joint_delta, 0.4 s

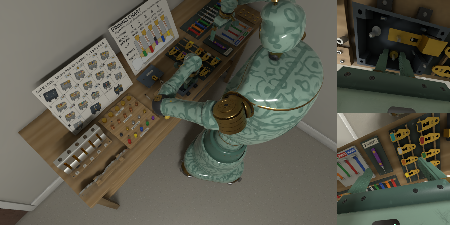R joints 93 68 -89 124 -126 109 -150, 381 -294 1044, 0 0 -100, 15 99 0, 110. L joints 63 14 -87 102 95 -112 -58, 358 4 880, 0 0 -100, -2 -100 0, 27. Torso joints 378. Base. Camera 28 653 1950, 25 -37 -89, -78 -63 4

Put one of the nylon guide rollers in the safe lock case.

L540508502530552481561500
